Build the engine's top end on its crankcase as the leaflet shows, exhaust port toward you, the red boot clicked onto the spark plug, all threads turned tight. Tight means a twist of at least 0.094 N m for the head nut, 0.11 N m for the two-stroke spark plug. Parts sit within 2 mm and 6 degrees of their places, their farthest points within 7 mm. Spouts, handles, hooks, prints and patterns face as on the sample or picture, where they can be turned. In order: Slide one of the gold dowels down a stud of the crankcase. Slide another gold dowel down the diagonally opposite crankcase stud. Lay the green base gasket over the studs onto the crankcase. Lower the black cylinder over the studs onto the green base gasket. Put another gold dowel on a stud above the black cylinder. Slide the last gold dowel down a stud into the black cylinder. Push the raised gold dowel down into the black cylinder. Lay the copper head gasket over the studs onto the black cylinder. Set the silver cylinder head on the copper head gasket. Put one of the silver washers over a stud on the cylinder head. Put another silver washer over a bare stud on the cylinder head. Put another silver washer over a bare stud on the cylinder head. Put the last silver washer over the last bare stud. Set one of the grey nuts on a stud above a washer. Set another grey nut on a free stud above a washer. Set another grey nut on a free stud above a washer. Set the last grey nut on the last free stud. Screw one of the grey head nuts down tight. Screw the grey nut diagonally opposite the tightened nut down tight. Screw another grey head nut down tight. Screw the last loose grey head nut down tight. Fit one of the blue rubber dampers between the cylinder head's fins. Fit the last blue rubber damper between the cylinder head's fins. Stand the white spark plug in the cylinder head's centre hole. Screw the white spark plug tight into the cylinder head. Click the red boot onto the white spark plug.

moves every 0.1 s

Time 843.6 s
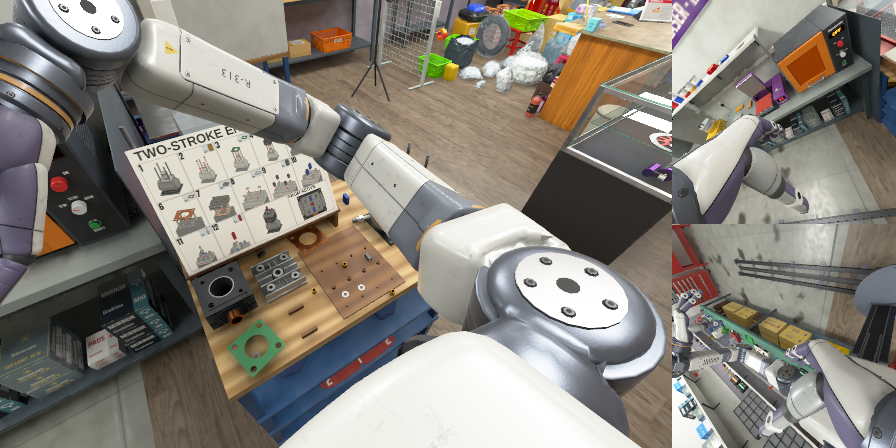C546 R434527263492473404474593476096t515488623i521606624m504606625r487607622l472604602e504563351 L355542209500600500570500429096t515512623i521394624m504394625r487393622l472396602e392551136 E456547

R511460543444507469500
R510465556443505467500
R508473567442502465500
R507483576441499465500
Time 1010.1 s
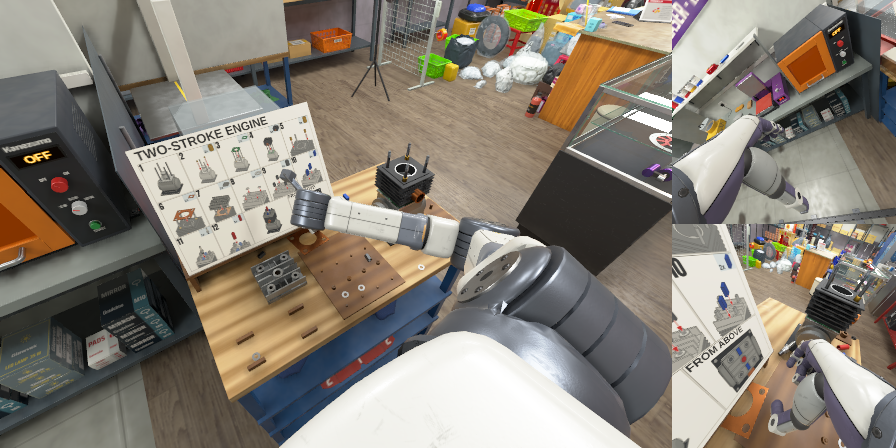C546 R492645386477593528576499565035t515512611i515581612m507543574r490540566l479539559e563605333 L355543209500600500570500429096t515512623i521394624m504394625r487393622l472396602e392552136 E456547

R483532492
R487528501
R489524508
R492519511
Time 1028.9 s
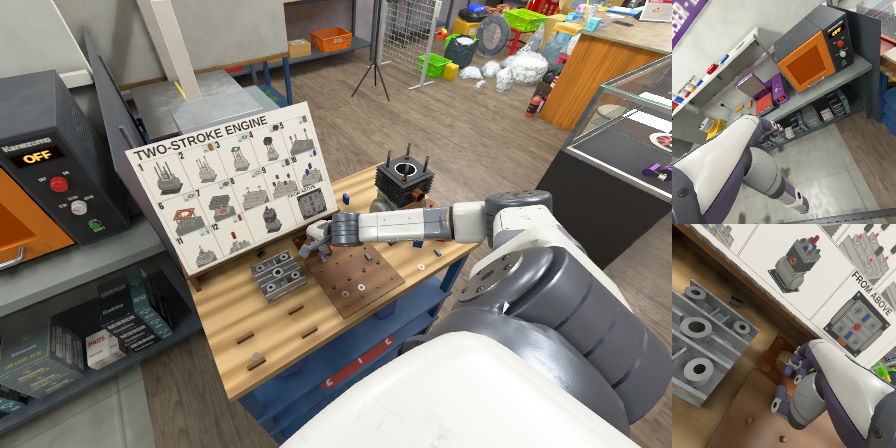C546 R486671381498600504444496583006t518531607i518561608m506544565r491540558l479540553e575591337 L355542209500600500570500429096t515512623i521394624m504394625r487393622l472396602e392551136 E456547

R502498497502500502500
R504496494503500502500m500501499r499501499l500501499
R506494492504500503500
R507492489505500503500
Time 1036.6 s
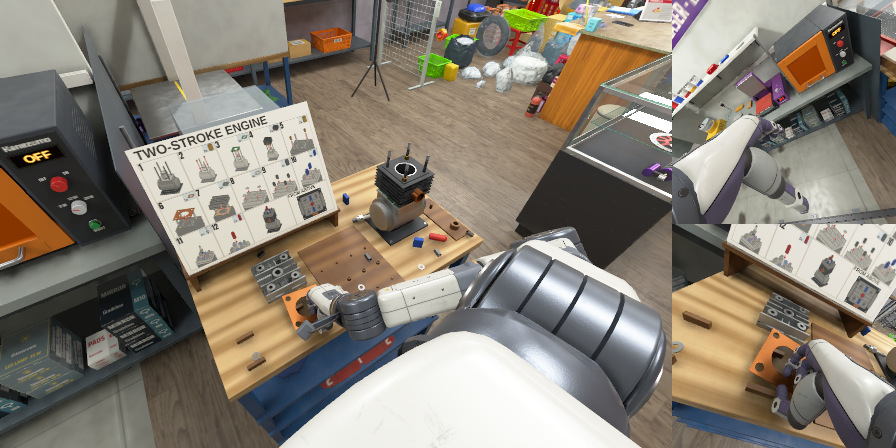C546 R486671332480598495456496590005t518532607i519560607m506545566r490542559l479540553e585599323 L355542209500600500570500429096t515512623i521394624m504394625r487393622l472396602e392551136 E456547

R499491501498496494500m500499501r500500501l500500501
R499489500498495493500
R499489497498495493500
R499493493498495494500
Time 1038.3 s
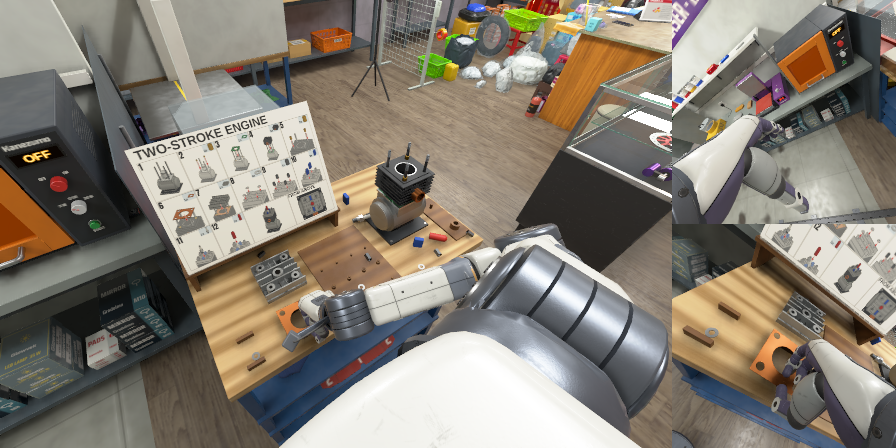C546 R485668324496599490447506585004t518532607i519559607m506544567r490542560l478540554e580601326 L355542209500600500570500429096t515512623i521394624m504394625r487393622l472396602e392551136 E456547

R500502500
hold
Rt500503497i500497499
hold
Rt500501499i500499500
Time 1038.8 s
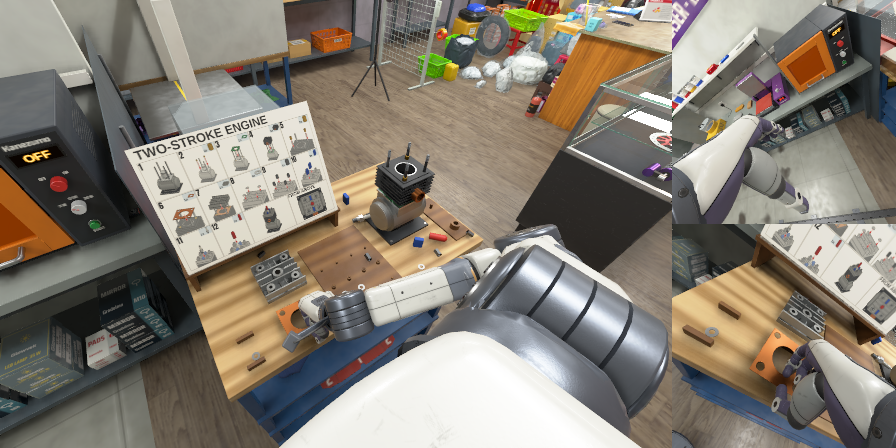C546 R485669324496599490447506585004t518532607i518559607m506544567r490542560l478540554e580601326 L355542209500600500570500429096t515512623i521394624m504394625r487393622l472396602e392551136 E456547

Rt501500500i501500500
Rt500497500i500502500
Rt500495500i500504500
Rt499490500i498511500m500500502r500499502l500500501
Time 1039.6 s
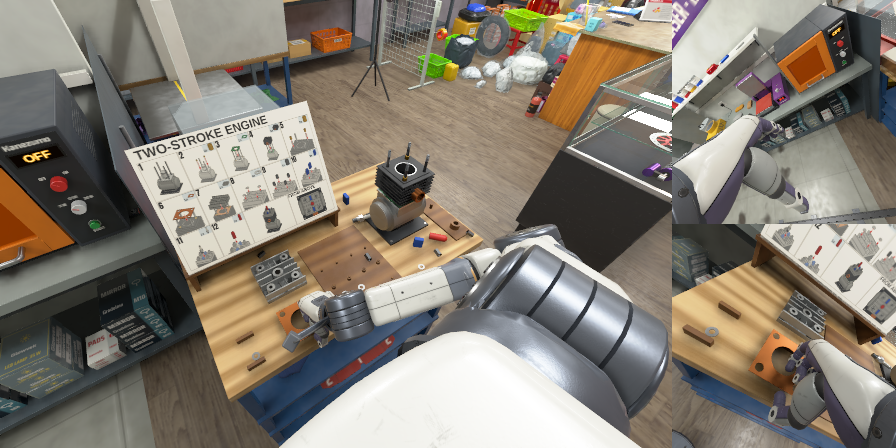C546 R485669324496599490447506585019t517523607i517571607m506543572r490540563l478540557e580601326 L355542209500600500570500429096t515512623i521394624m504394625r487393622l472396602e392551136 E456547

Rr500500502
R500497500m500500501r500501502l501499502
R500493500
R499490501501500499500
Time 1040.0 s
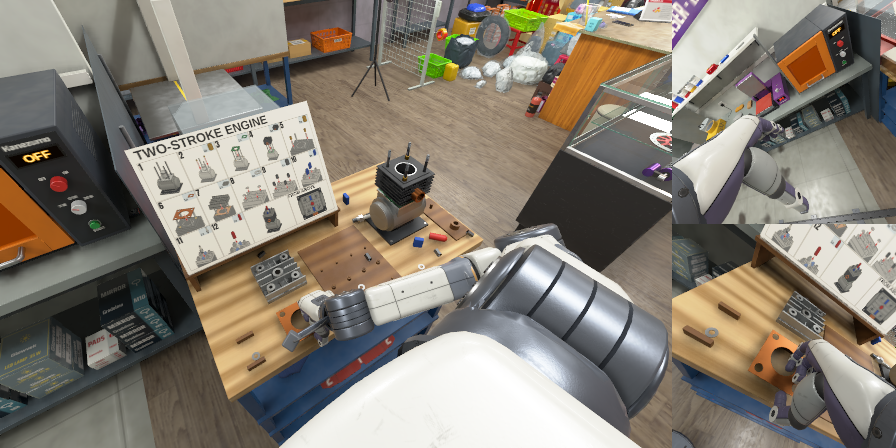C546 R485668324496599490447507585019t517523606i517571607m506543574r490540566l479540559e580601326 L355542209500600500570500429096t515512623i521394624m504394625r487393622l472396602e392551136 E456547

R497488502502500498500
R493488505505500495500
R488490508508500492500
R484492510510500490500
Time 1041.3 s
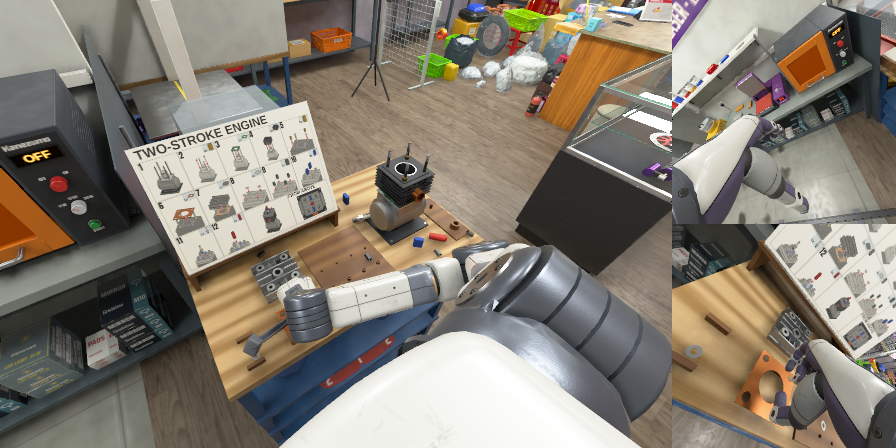C546 R478661330515598509448500585019t517523606i517571608m506543574r490541566l479539559e564611327 L355542209500600500570500429096t515512623i521394624m504394625r487393622l472396602e392551136 E456547

Rt501489514i498514515
Rt502477517i498526515
Rt498470511i500529508
Rt498477503
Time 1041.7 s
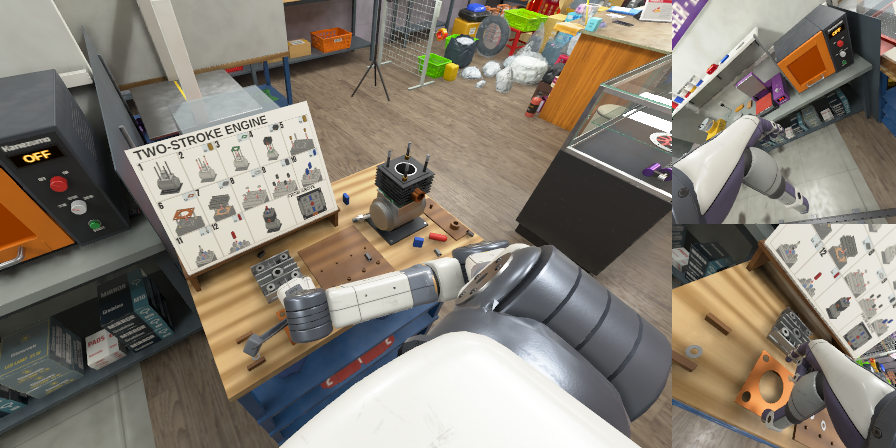C546 R478661330515598509448500585062t517496624i515602624m506543574r490541566l479539559e564611327 L355542209500600500570500429096t515512623i521394624m504394625r487393622l472396602e392551136 E456547

Rt497488500
Rt499495500
hold
hold
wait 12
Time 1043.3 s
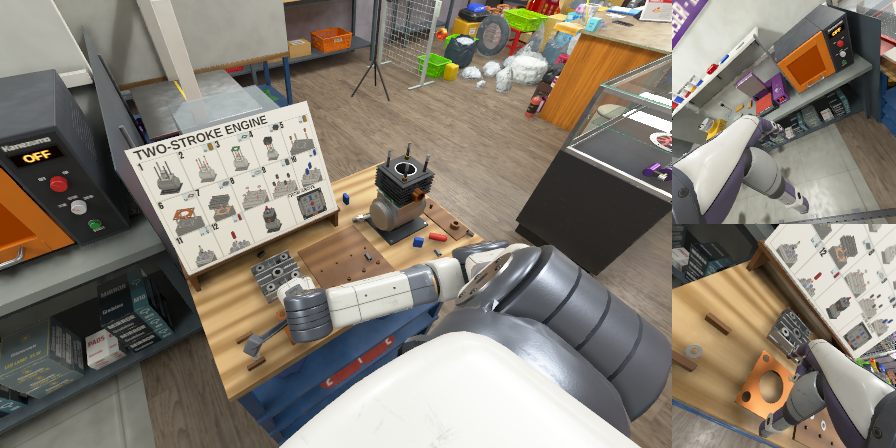C546 R478661330515598509448500585071t515488623i516605624m506543574r490541566l479539559e565611327 L355542209500600500570500429096t515512623i521394624m504394625r487393622l472396602e392551136 E456547

R500504499499500502500
R500508499499500503500
R500513499499499503500
R500514499499499503500
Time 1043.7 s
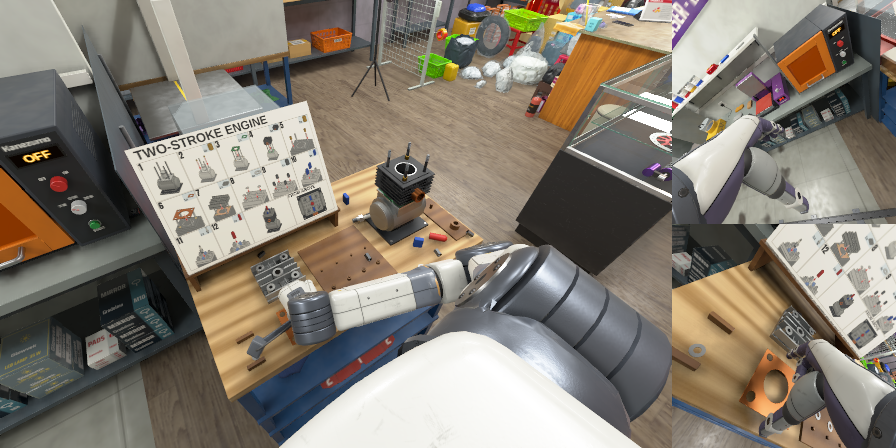C546 R478664329512599508447499585071t515488623i516605624m506543574r490541566l479539559e566611326 L355542209500600500570500429096t515512623i521394624m504394625r487393622l472396602e392551136 E456547

R500513500
R500509500
R499505500
hold
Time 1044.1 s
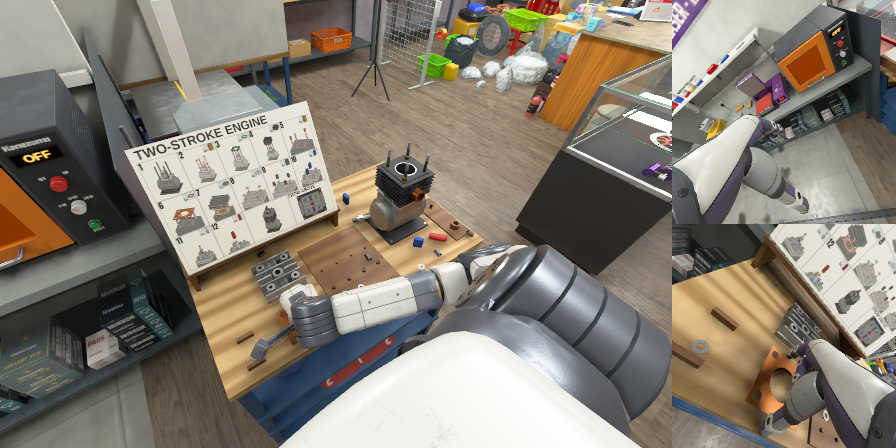C547 R477667329510599507447499585071t515488623i516605624m506543574r490541566l479539559e567612325 L355542209500600500570500429096t515512623i521394624m504394625r487393622l472396602e392551136 E456547

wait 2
Rt499510502i499490502
hold
Rt500508501i500492501
Rt500505501i500495501
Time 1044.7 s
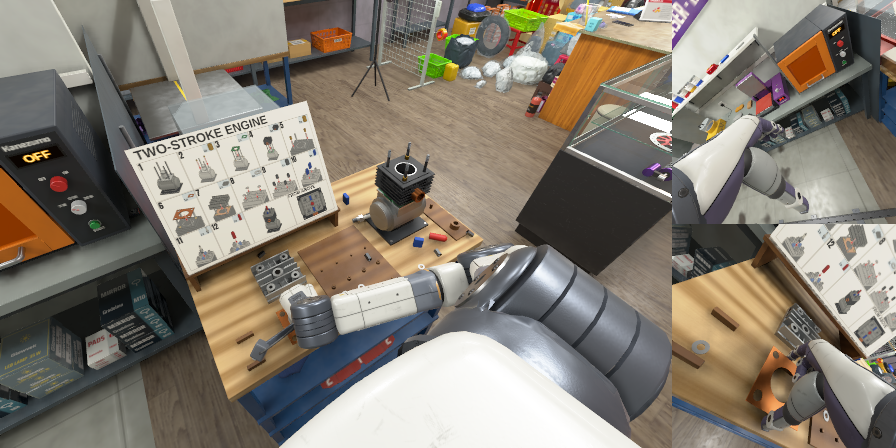C546 R477668329510599507447499585062t515494624i515599625m506543574r490541566l479539559e567612325 L355542209500600500570500429096t515512623i521394624m504394625r487393622l472396602e392551136 E456547

Rt501513502i501487502m500500497r500500497l500500498
Rt501521503i501479503
Rt501522503i501478503m500500497r500500497l501500497
Rt500523502i500477502m500500497r500500497
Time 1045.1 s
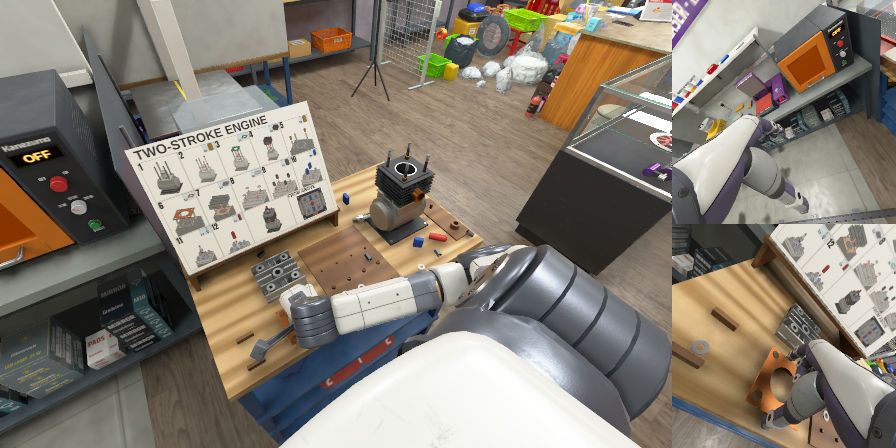C546 R477667329510599507447499585060t515495625i515597626m506543571r491540563l479539557e567612325 L355542209500600500570500429096t515512623i521394624m504394625r487393622l472396602e392551136 E456547

Rm500500497l501501498
Rm500500497r499500497l500500498
Ri501478501m500500497l500500498
Rm500500497r500500497l500500498
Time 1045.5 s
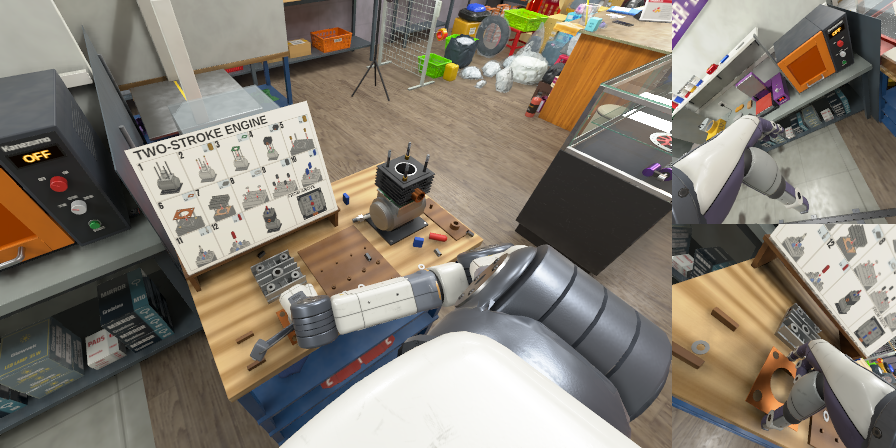C547 R477667329510599507447499585060t515495625i515597626m506543567r490540560l479540554e567612325 L355542209500600500570500429096t515512623i521394624m504394625r487393622l472396602e392551136 E456547

R500498500
R500493500m500500497r500501498l500501498
R502485502500499500500e502491508
R506479506500496500500
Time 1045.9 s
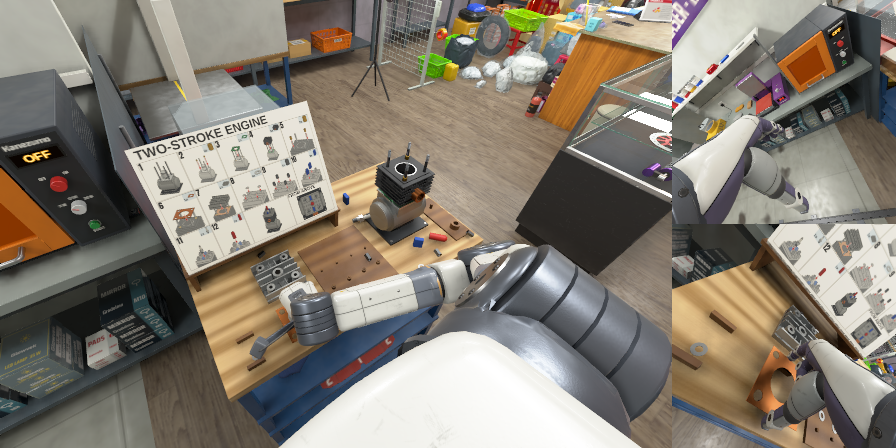C547 R478665329510599507447499585060t515495625i515596625m506544564r490541558l479541552e567611326 L355542209500600500570500429096t515512623i521394624m504394625r487393622l472396602e392551136 E456547

R512475514500492500500m500501499r500501499l500501499
R519472522500487499500
R525468529500483499500
R529465533500480499500m500501500r499501499
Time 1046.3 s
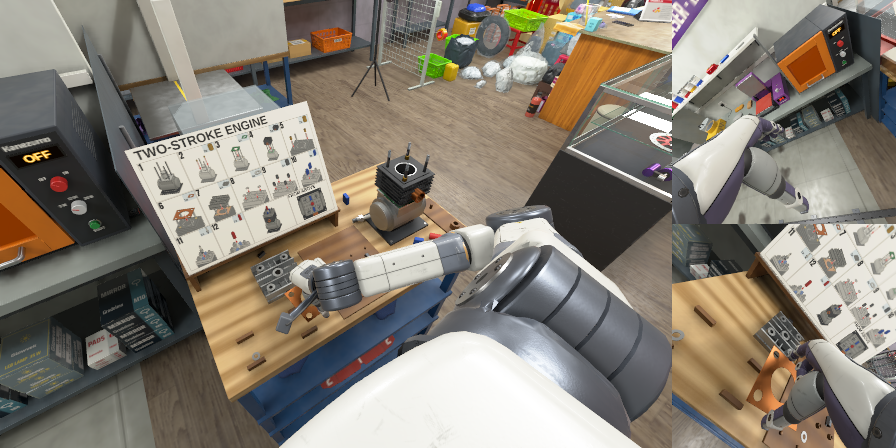C547 R484655337510599509435500576060t515495625i515596625m506544563r490542557l478542551e576596333 L355542209500600500570500429096t515512623i521394624m504394625r487393622l472396602e392551136 E456547

R531463535500479500500
R531463535500479500500
R531463536500479500500
R530463536499479499500
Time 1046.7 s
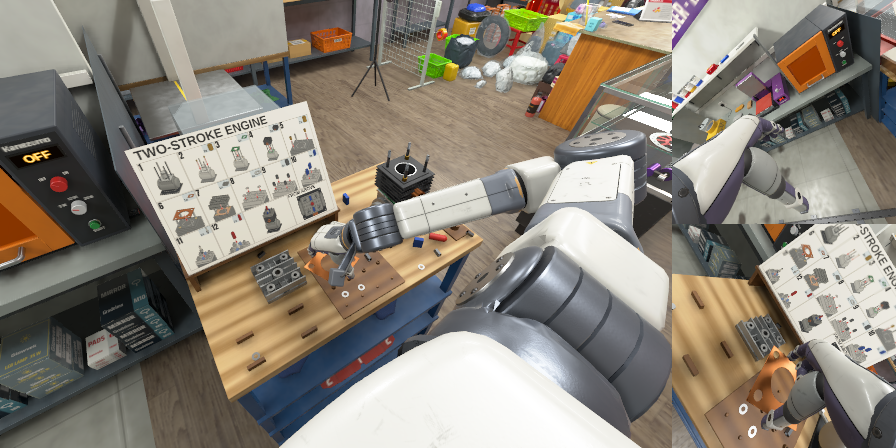C547 R497639352508599512414500551061t515495625i515596625m506545563r490542556l478542551e591565336 L355542209500600500570500429096t515512623i521394624m504394625r487393622l472396602e392551136 E456547

R529464534499480499500
R526467530500482500500
R524471528500483500500
R521474525500485500500
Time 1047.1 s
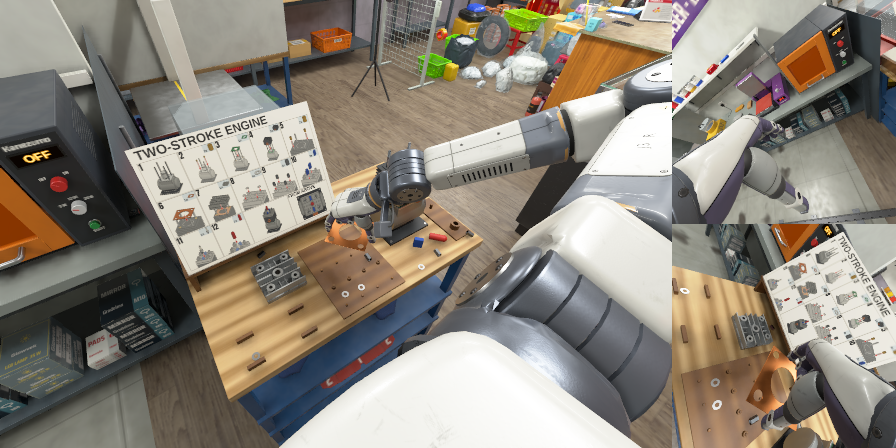C546 R507627364506599513404501529061t515495625i515596625m506545563r490542556l478542551e595539331 L355542209500600500570500429096t515512623i521394624m504394625r487393622l472396602e392551136 E456547

R518477522500487500500
R517479520500489500500e502481491
R518479521500488499500e510501489
R522475525499485499500
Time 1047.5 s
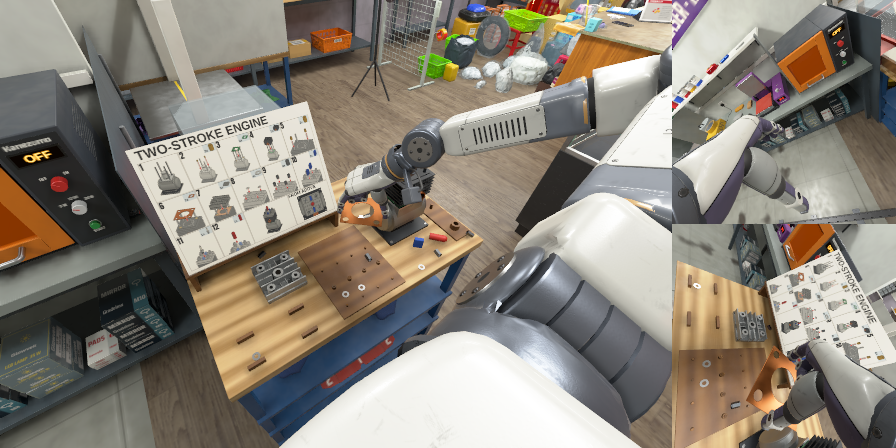C546 R514619373504599514401502514061t515495625i515596625m506545563r490542556l478542551e597530328 L355543209500600500570500429096t515512623i521394624m504394625r487393622l472396602e392551136 E456547

R526470530499481499500
R529466534499479500500
R531466536499478500500
R533470539499477500500
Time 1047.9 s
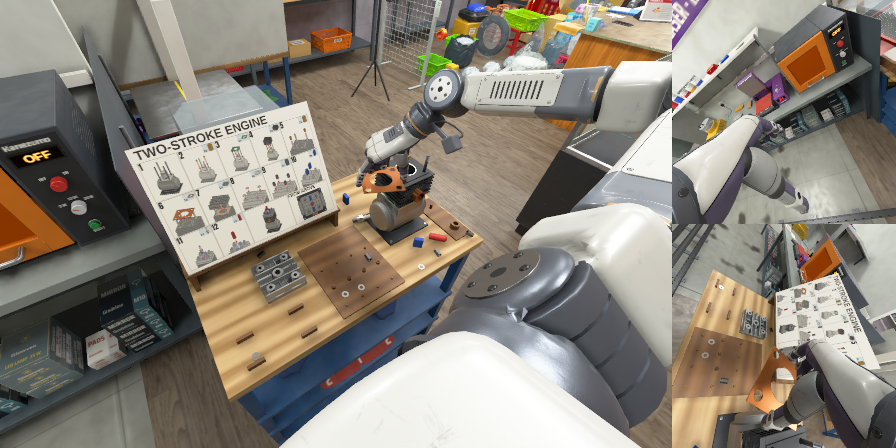C546 R525606386501599514401502487061t515495625i515596625m506545563r490542556l478542551e600536326 L355542209500600500570500429096t515512623i521394624m504394625r487393622l472396602e392551136 E456547

R535476541499477499500
R535483544499478500500
R534490544499479500500
R530497540499481500500
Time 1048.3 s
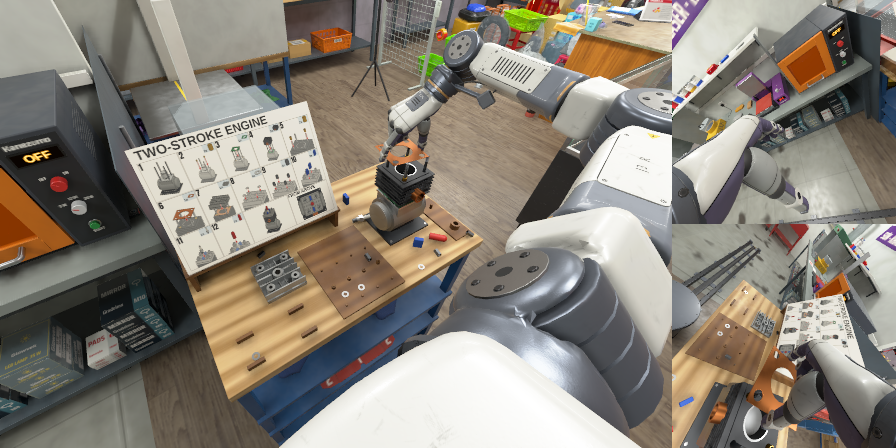C546 R538599402495599512409501460061t515495625i515596625m506545563r490542556l478542551e594550334 L355542209500600500570500429096t515512623i521394624m504394625r487393622l472396602e392551136 E456547

R525503534499484500500
R517508525499488500500
R511512517500492499500
R506513508500496498500
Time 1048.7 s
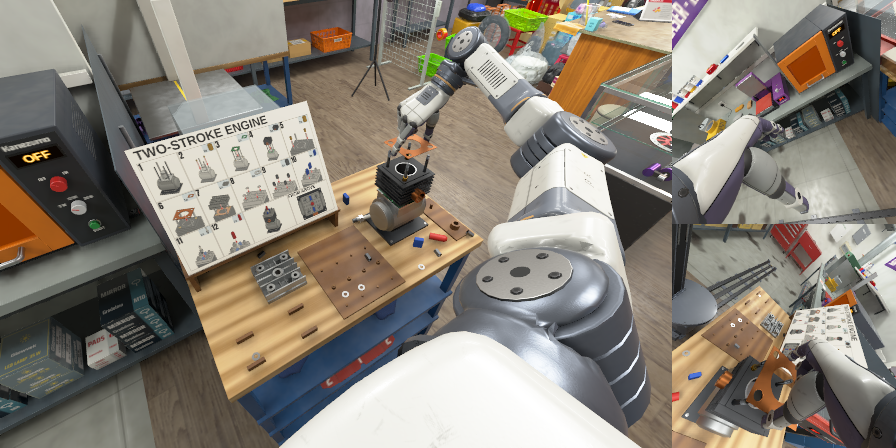C547 R544602411492599510416499446061t515495625i515596625m506545563r490542556l478542551e580563344 L355542209500600500570500429096t515512623i521394624m504394625r487393622l472396602e392551136 E456547

R503511503
R501507501
R500503500
hold
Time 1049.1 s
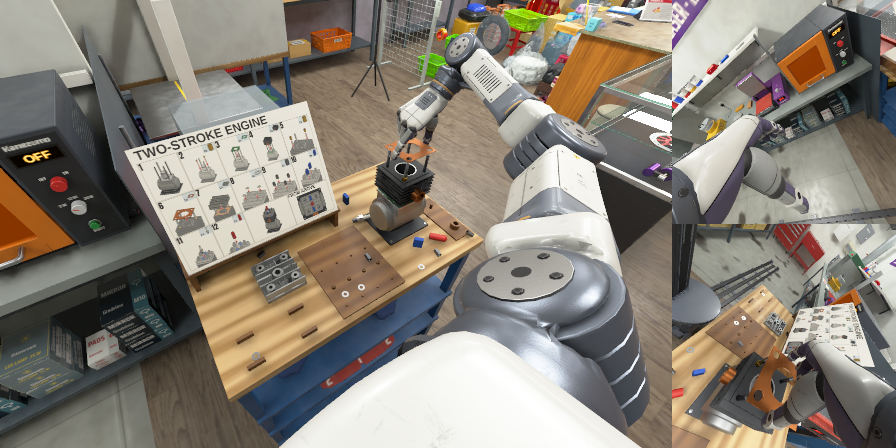C547 R544605411493599510416500446061t515495625i515596625m506545563r490542556l478542551e578565345 L355542209500600500570500429096t515512623i521394624m504394625r487393622l472396602e392551136 E456547

hold
hold
R500502500502500501500
R500504500503500502500
R501507500504499503500
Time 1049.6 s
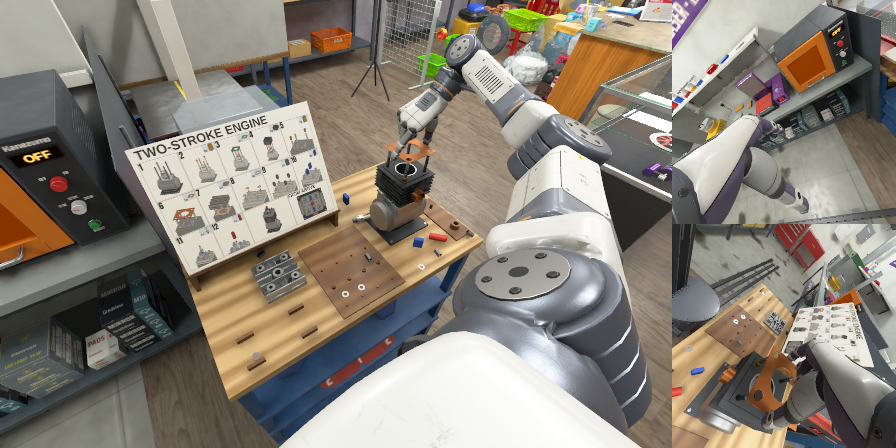C547 R544606411492599512416500446061t515495625i515596625m506545563r490542556l478542551e580564344 L355542209500600500570500429096t515512623i521394624m504394625r487393622l472396602e392551136 E456547

R501510500
R501514500502500502500
R499516500
R500517500
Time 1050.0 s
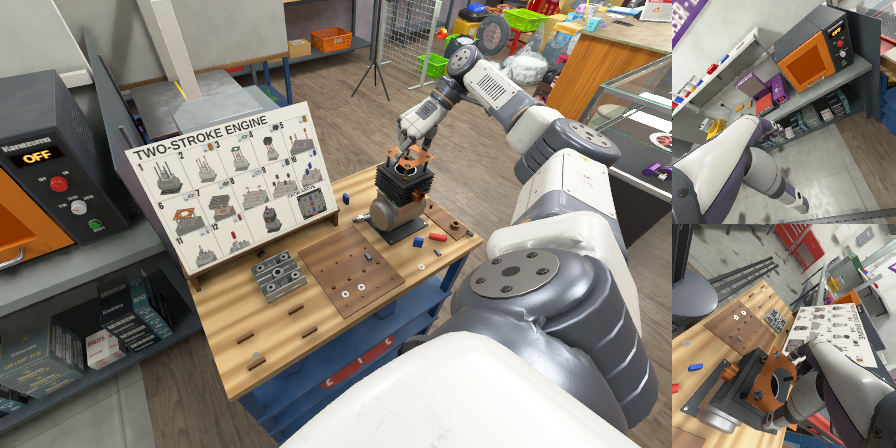C547 R544611412490598515416499446061t515495625i515596625m506545563r490542556l478542551e582565342 L355542209500600500570500429096t515512623i521394624m504394625r487393622l472396602e392551136 E456547

R499517500
R500514500
R500510500
hold
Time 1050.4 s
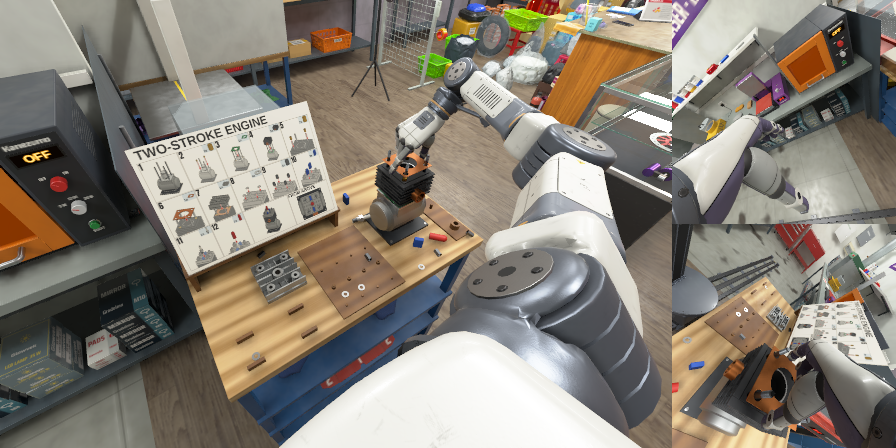C547 R544616412489598515416499446061t515495625i515596625m506545563r490542556l478542551e582567342 L355542209500600500570500429096t515512623i521394624m504394625r487393622l472396602e392551136 E456547

hold
R500500499
hold
hold
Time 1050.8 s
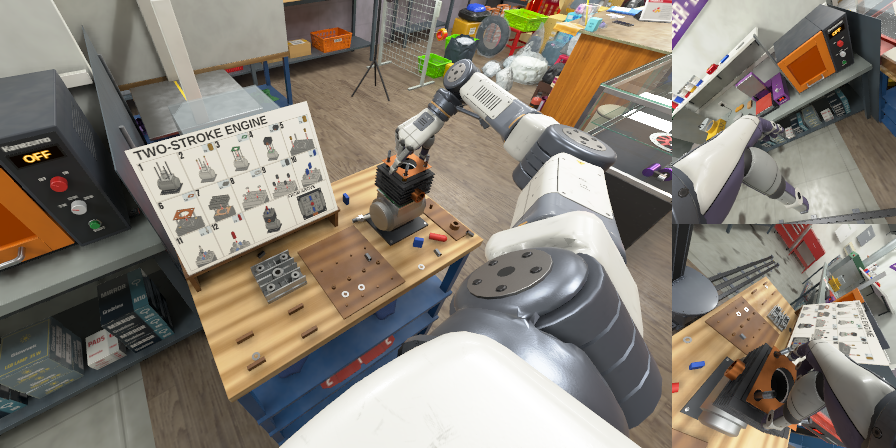C547 R544616411489598515416499446061t515495625i515596625m506545563r490542556l478542551e582567342 L355542209500600500570500429096t515512623i521394624m504394625r487393622l472396602e392551136 E456547

hold
R500501500499500499500
R500503500
R500505500
R500505500
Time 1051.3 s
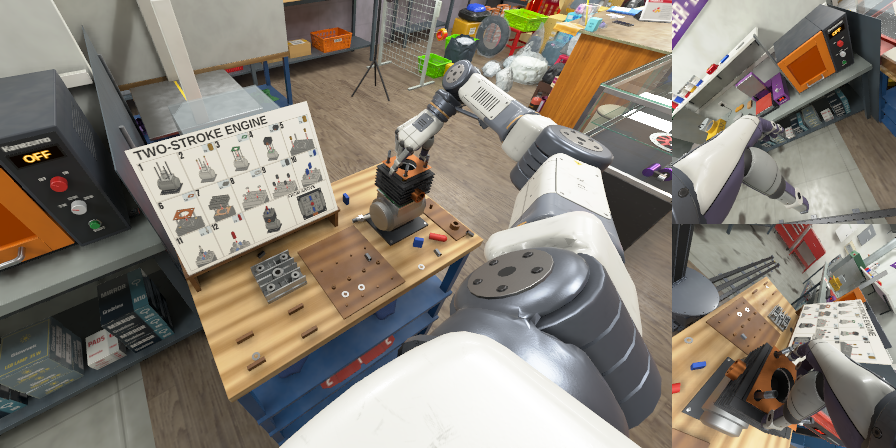C547 R544617411490599514416500446061t515495625i515596625m506545563r490542556l478542551e581568343 L355542209500600500570500429096t515512623i521394624m504394625r487393622l472396602e392551136 E456547

hold
hold
hold
hold
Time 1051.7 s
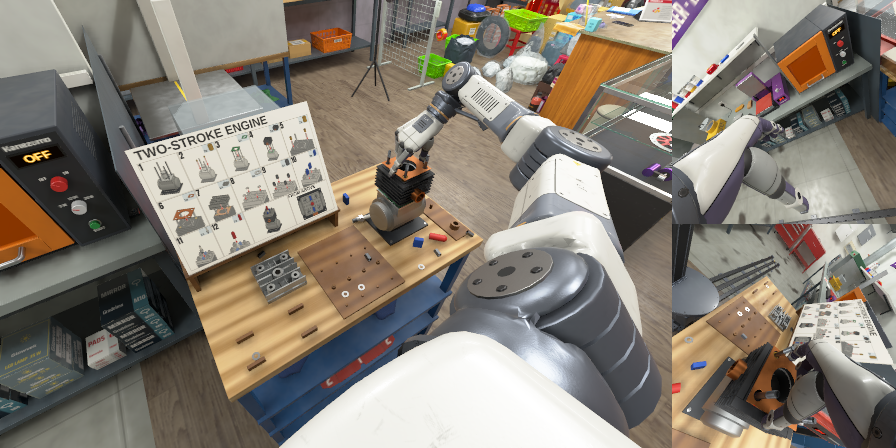C546 R544618412490599514416500446061t515495625i515596625m506545563r490542556l478542551e581568343 L355542209500600500570500429096t515512623i521394624m504394625r487393622l472396602e392551136 E456547

Rt500511502i501489502
Rt500501500i499500500
Rt500498500i500502500
Rt500496500i500503500
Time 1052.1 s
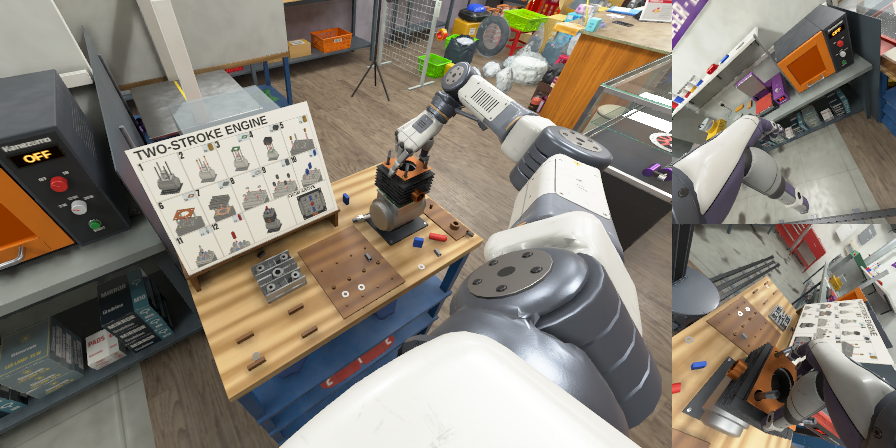C546 R544618412490599514416500446064t514493624i514599625m506545563r490542556l478542551e581568343 L355542209500600500570500429096t515512623i521394624m504394625r487393622l472396602e392551136 E456547

Rt501495499i501507499m500499503r500499502l500499501
Rt501494499i501508498m500499507r501497503l500498504
Rt501495498m500498507r500499506l500499503
Rt500499499i500502499m500499507r500499504l501499505
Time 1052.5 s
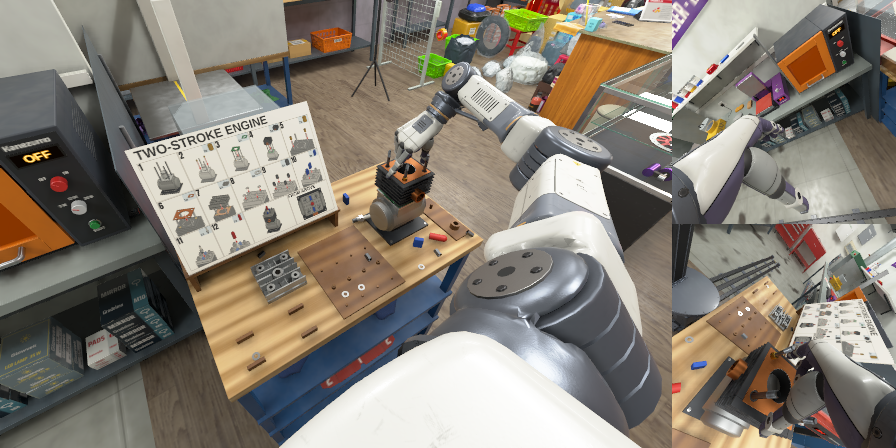C547 R544618411490599514416500446073t515487623i515606623m506544569r490540560l478540554e581568343 L355542209500600500570500429096t515512623i521394624m504394625r487393622l472396602e392551136 E456547

R500500500t499500500i500499500r500500503l501499504
Rm500500503r500500502l501499504
Rr500500502
Rt501501500r500500502
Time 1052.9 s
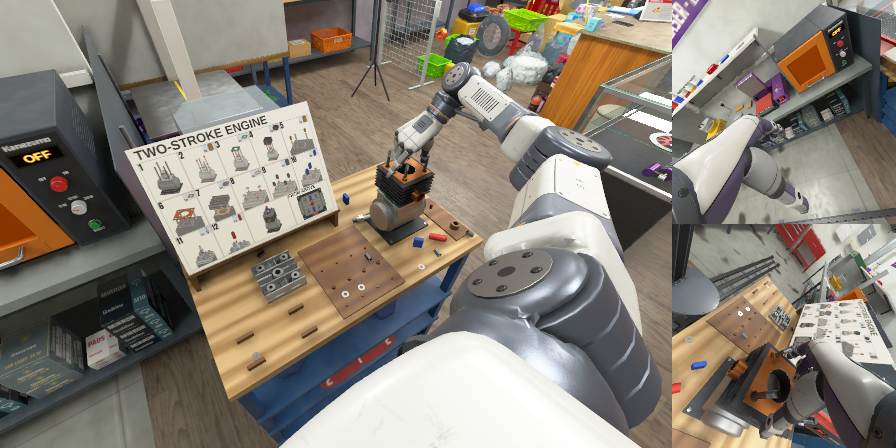C546 R544618411490599514416500446072t514487623i515605623m506543574r490540564l479539559e581568343 L355542209500600500570500429096t515512623i521394624m504394625r487393622l472396602e392551136 E456547

Rr500500502l500500501
Rr500500502
hold
Rt499500500
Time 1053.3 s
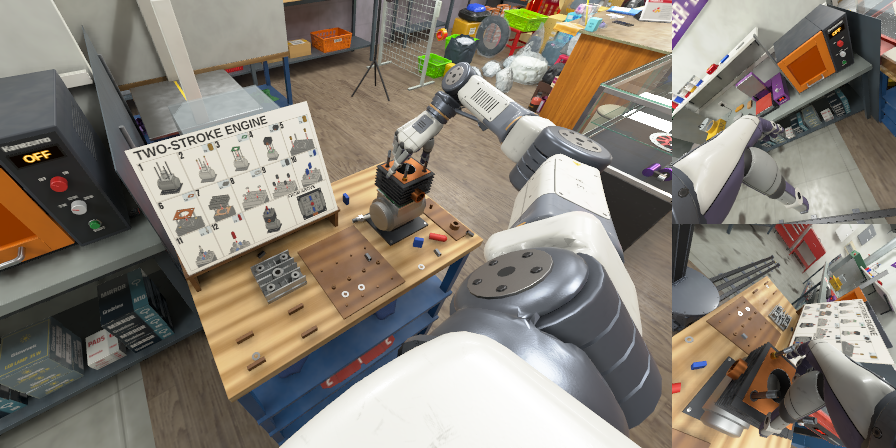C546 R544618411490599514416500446071t515488623i515605623m506543574r490540566l479539560e581568343 L355542209500600500570500429096t515512623i521394624m504394625r487393622l472396602e392551136 E456547

hold
hold
hold
Rt501500500
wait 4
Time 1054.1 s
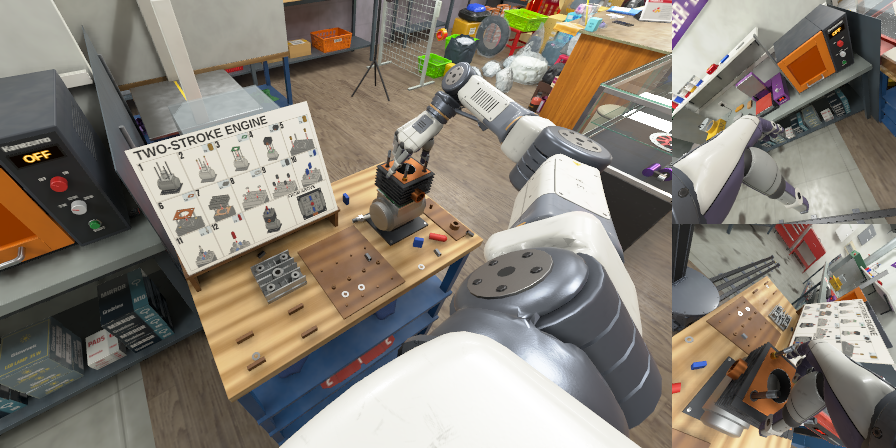C546 R544618411490599514416500446071t516488623i515605623m506543574r490540566l479539560e581568343 L355542209500600500570500429096t515512623i521394624m504394625r487393622l472396602e392551136 E456547

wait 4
R500498500
R500495500
R500491500
R500486500
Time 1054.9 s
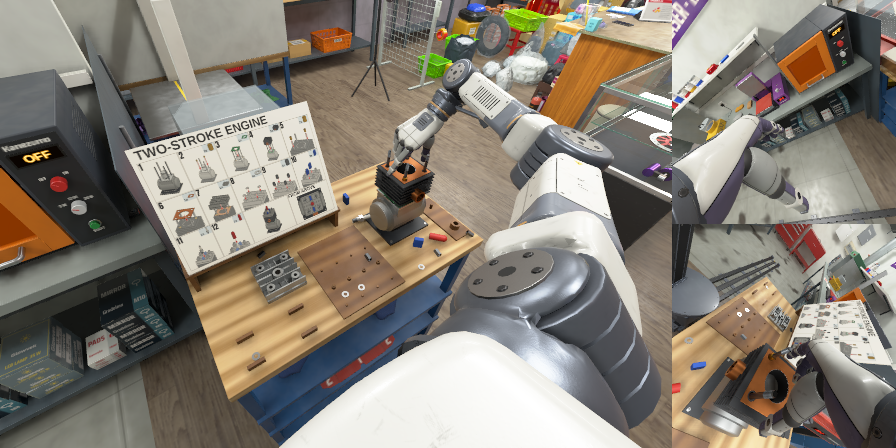C547 R544617411490599514416500446071t516488623i515605623m506543574r490540566l479539560e581567343 L355542209500600500570500429096t515512623i521394624m504394625r487393622l472396602e392551136 E456547

R500485500500501500500
R500488500
R500494500
hold
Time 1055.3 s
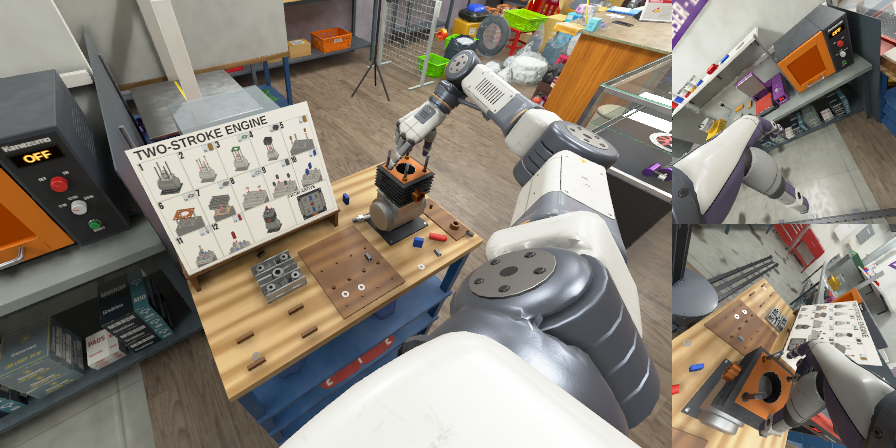C546 R544612412491599514416500446071t516488623i515605623m506543574r490540566l479539560e582566343 L355542209500600500570500429096t515512623i521394624m504394625r487393622l472396602e392551136 E456547

hold
R500500500
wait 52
R500496500
R500492500
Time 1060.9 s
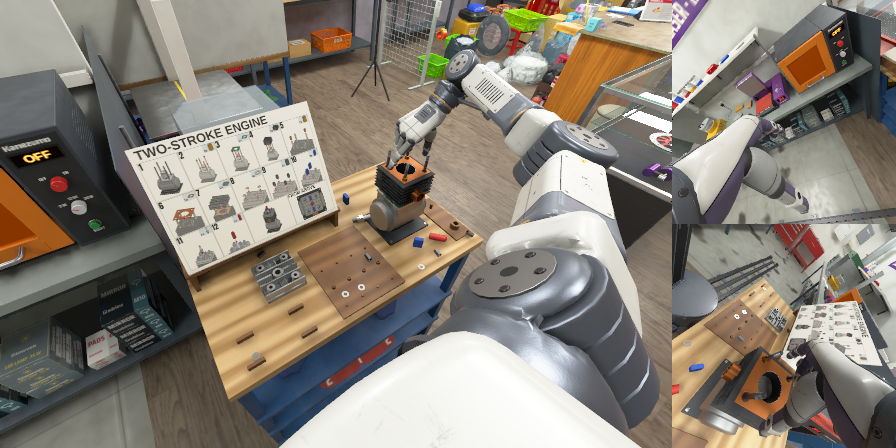C547 R544612411491599514416500446071t516488623i515605623m506543574r490540566l479539560e582566343 L355542209500600500570500429096t515512623i521394624m504394625r487393622l472396602e392551136 E456547

R500486500
R500483500
R500485500
R500490500
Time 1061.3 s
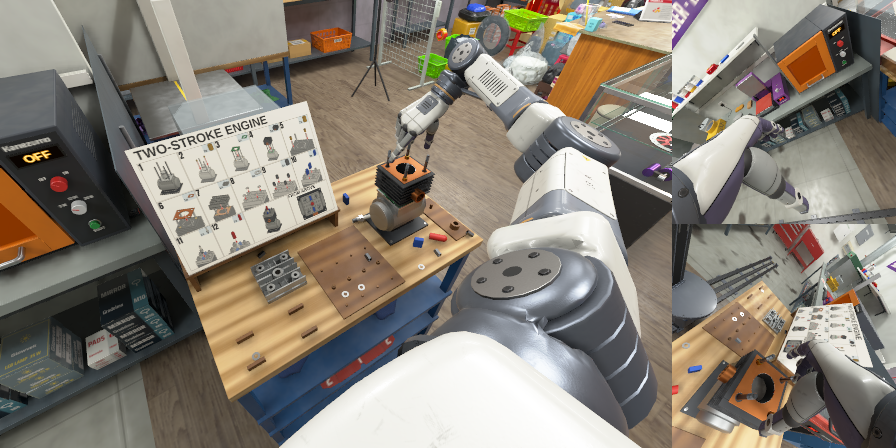C546 R544606412490599514416500446071t516488623i515605623m506543574r490540566l479539560e582564343 L355542209500600500570500429096t515512623i521394624m504394625r487393622l472396602e392551136 E456547

R500495500
hold
hold
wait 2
Ri501500500m500500504
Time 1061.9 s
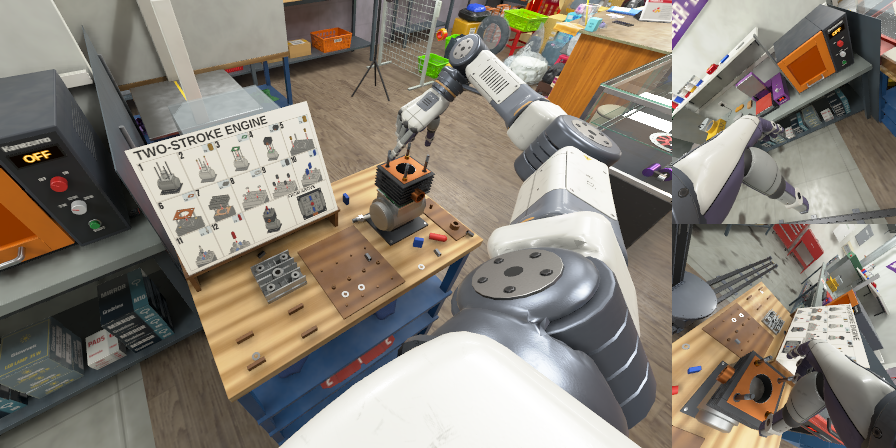C546 R544605411491599514416500446071t516488623i516605623m506543574r490540566l479539560e582564343 L355542209500600500570500429096t515512623i521394624m504394625r487393622l472396602e392551136 E456547

Ri504500500m499505522
Ri506501500m498527543
Ri507501501m500552544
Rm501555526
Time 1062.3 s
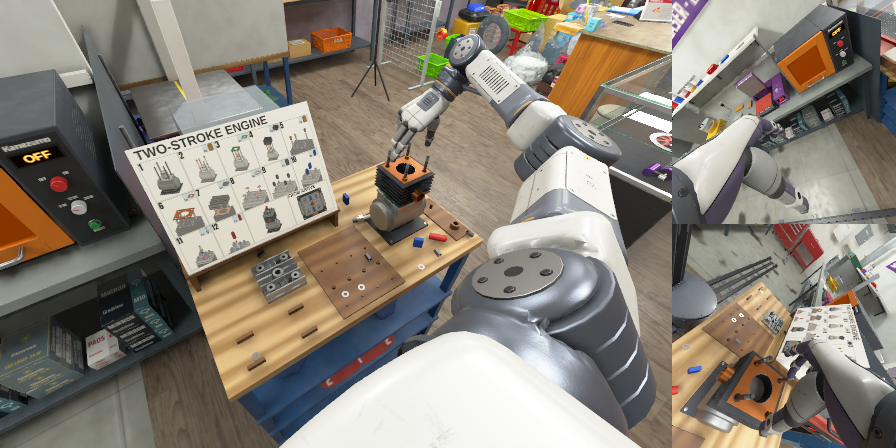C546 R544605411490599514416500446090t516488623i523607624m505580623r490540566l479539560e582564343 L355542209500600500570500429096t515512623i521394624m504394625r487393622l472396602e392551136 E456547

hold
Rm501516500
hold
Rm500503500
hold
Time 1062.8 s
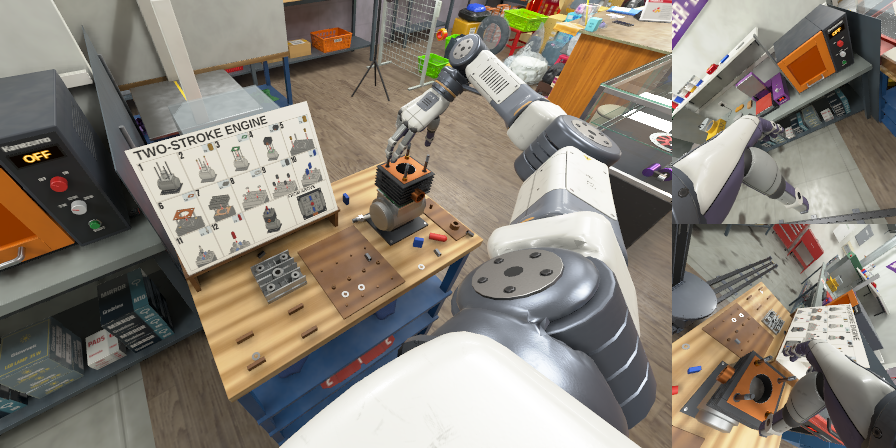C546 R544605411490599514416500446096t516488623i524606624m506606625r490540566l479539560e582564343 L355542209500600500570500429096t515512623i521394624m504394625r487393622l472396602e392551136 E456547

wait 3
R495501499500502500500t499511501i500492501m500493500
R488502497499504500500m500488500
R476504493499509499500i500493501
R465506488498514499500i500495500
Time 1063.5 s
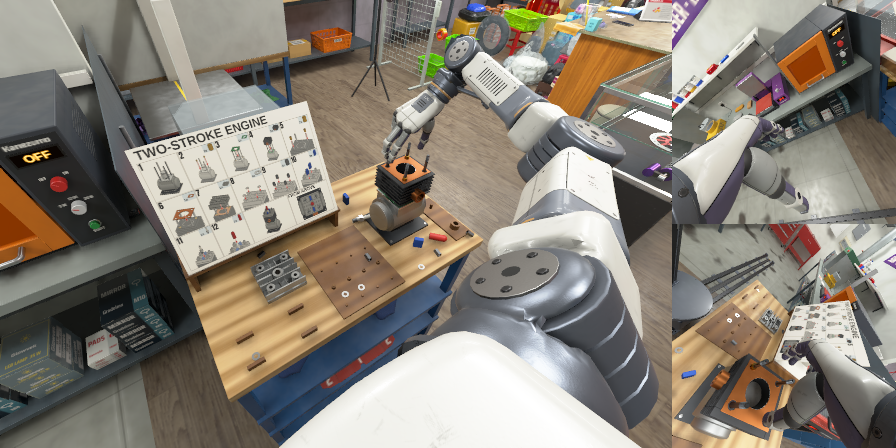C547 R540606410492599514413500451083t515499624i524598625m506596625r490540566l479539560e583564342 L355542209500600500570500429096t515512623i521394624m504394625r487393622l472396602e392551136 E456547

R454509482498519500500
R447513478497522500500
R446517474497524501500
R447521471497526502500
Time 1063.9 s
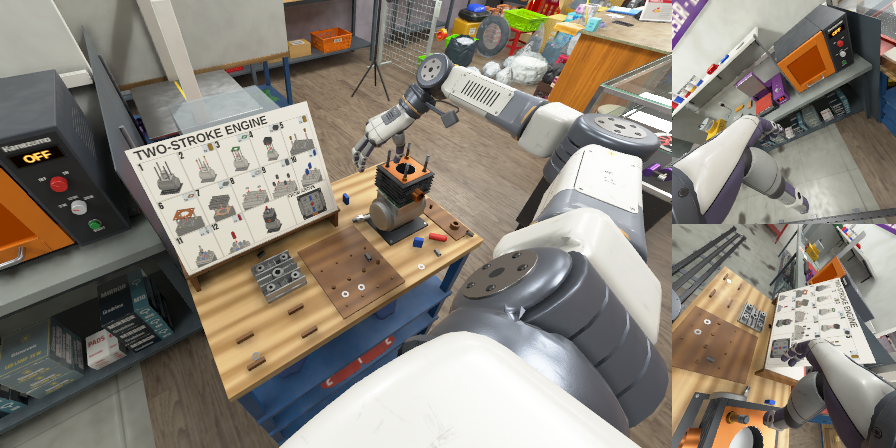C546 R522610403497599512403500476080t515499624i524594625m506595625r490540566l479539560e589560338 L355542209500600500570500429096t515512623i521394624m504394625r487393622l472396602e392551136 E456547

R452524468498526502500
R455527466498526502500
R457528466498526503500
R458528467498525503500
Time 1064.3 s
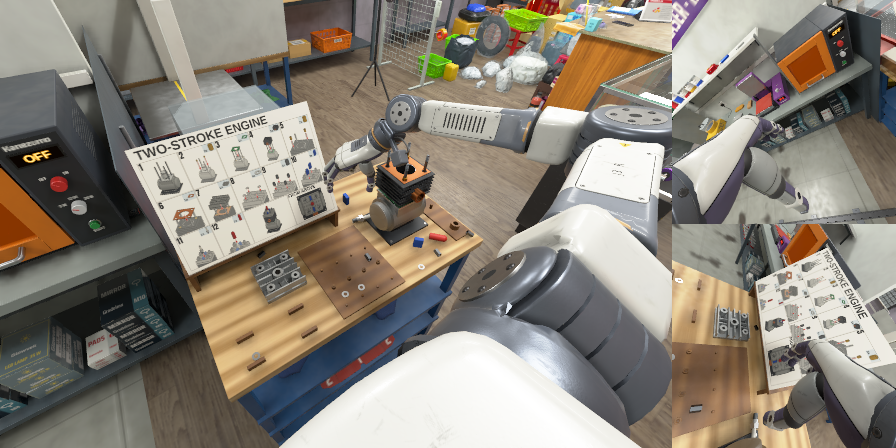C546 R505620390499599510401498510080t515499624i524594625m506594625r490540566l479539560e592556336 L355542209500600500570500429096t515512623i521394624m504394625r487393622l472396602e392551136 E456547

R459528467498524504500
R460526468498524504500e489524506
R460527467498525504500e485531507
R458527467499526503500
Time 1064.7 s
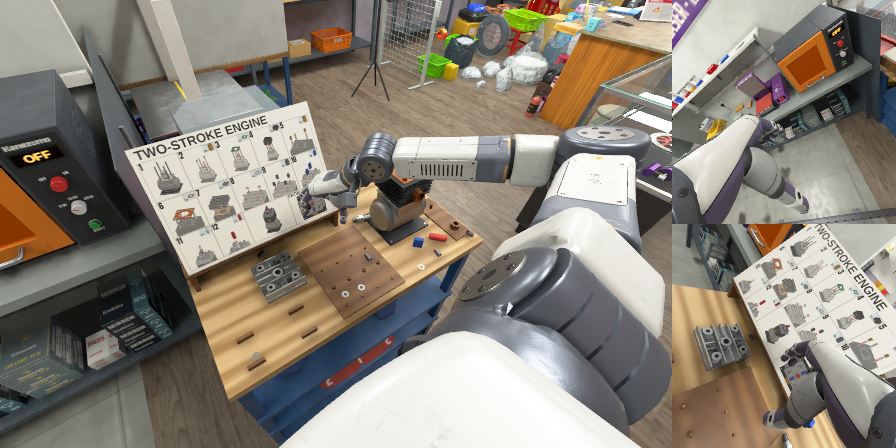C547 R491629379498600508407495537080t515499624i524594625m506594625r490540566l479539560e588565338 L355542209500600500570500429096t515512623i521394624m504394625r487393622l472396602e392551136 E456547

R457528466499526504500
R457529467499527504500
R459527470500526504500
R462525473500523503500
